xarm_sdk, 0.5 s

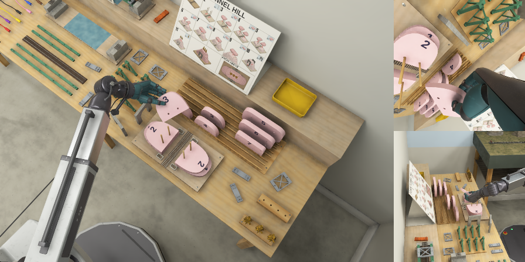R 731 178 201, 38 -90 -23, 56 42 -71, 10, tips 15 34 121, 22 58 122, 4 59 123, -12 62 118, -27 56 107. Base. Camera 381 -296 1386, 27 23 -93, 66 -76 0
arm.set_servo_cartesian([731.1, 178.5, 200.7, -107.8, 41.4, -168.9])
arm.set_gripper_position(88)
arm.move_thumb(14.9, 33.8, 121.3)
arm.move_index(21.5, 58.0, 121.9)
arm.move_middle(3.8, 58.8, 122.8)
arm.move_ring(-12.3, 62.1, 118.4)
arm.move_little(-27.3, 55.8, 107.3)
base.move(0.0, 0.0, 0.0)

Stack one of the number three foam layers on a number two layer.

arm.set_servo_cartesian([672.1, 170.0, 238.9, -93.9, 11.8, -147.1])
arm.set_gripper_position(2)
arm.move_thumb(16.9, 47.3, 116.6)
arm.move_index(20.8, 48.8, 119.0)
arm.move_middle(4.0, 54.5, 121.3)
arm.move_ring(-12.3, 61.4, 118.8)
arm.move_little(-27.4, 56.5, 107.7)
base.move(0.0, -0.1, 0.0)
